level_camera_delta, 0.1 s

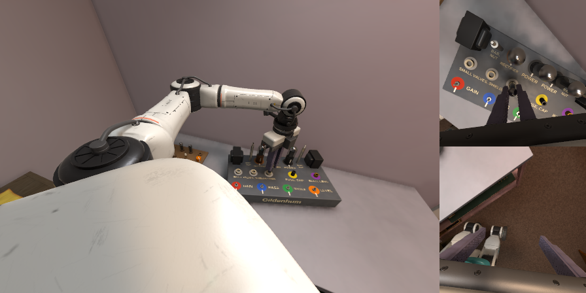R 352 244 -193, 0 100 0, 47 0 -88, 128. L 204 428 394, 1 100 0, 84 -1 54, 19. Base. Head 62 40. Camera 1337, 0 64 77, 100 0 0

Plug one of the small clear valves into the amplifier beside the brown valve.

R500500500 L499508500500500500481 B500500500
